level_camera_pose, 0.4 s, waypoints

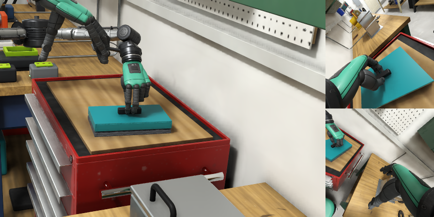R -163 253 939, 0 100 0, 96 0 28, 96, tips 15 -12 123, 21 106 124, 4 106 125, -13 107 122, -28 104 102. L -61 502 1312, 1 100 -1, -29 1 96, 11, tips 15 -33 123, 23 -59 125, 6 -59 125, -10 -43 56, -22 -42 51. Base. Camera 570, 3 35 94, 100 -8 0
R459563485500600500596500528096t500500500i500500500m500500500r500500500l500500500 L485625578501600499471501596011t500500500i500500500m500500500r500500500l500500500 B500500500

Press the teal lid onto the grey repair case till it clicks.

L485626578501600499471501596000t503479493i498511496m500510496r500501501
